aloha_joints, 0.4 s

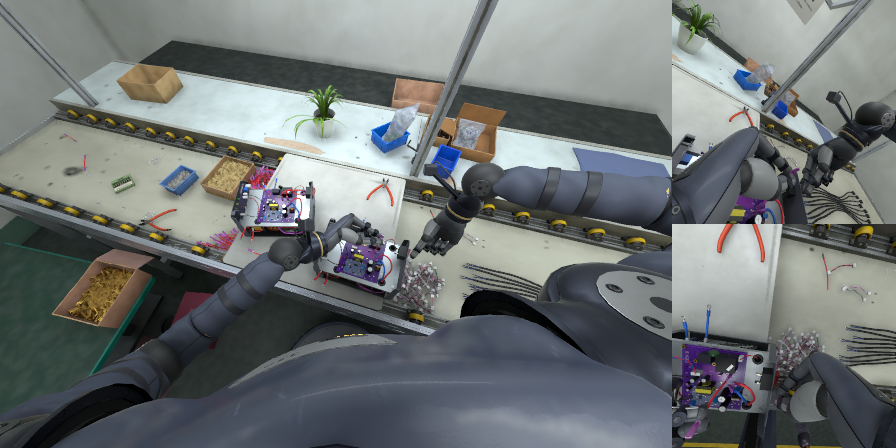R joints 62 84 -90 127 92 -68 99, 285 -260 205, -43 72 -54, 24 -48 -84, 0, tips 15 42 124, 17 53 126, 6 44 68, -10 41 60, -22 40 55. L joints 17 19 -59 110 55 -30 58, 334 -171 244, -43 -88 -21, -90 41 12, 0, tips 15 -37 125, 17 -51 125, 6 -44 73, -10 -40 65, -22 -39 59. Torso joints 760. Base. Head -13 60. Camera 116 -16 730, 49 -11 -86, -23 -97 0
[0.303, 0.331, -1.025, 1.926, 0.962, -0.524, 1.010, 0.00, 0.015, -0.037, 0.125, 0.017, -0.051, 0.125, 0.006, -0.044, 0.073, -0.010, -0.040, 0.065, -0.022, -0.039, 0.059, 1.089, 1.470, -1.570, 2.213, 1.609, -1.180, 1.724, 0.00, 0.015, 0.042, 0.124, 0.017, 0.053, 0.126, 0.006, 0.044, 0.068, -0.010, 0.041, 0.060, -0.022, 0.040, 0.055, 0.760, 0.000, 0.000, 0.000, -0.229, 1.041]

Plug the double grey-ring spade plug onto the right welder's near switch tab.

[0.311, 0.307, -1.017, 1.950, 0.846, -0.618, 1.049, 0.00, 0.016, -0.056, 0.120, 0.019, -0.038, 0.120, 0.006, -0.044, 0.068, -0.010, -0.040, 0.061, -0.020, -0.040, 0.055, 1.088, 1.470, -1.571, 2.212, 1.609, -1.179, 1.722, 0.00, 0.015, 0.046, 0.123, 0.018, 0.050, 0.125, 0.006, 0.044, 0.068, -0.010, 0.042, 0.059, -0.021, 0.040, 0.055, 0.760, 0.000, 0.000, 0.000, -0.228, 1.041]
